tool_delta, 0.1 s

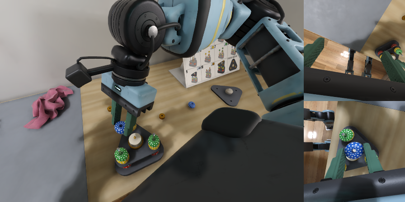R -73 251 147, -24 93 -28, -76 0 65, 35. L -374 43 101, 0 100 0, 79 0 61, 110. Base. Head -38 48. Camera 431, 0 75 67, 100 0 0

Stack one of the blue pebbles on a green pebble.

R503483507504501493491 L500500500
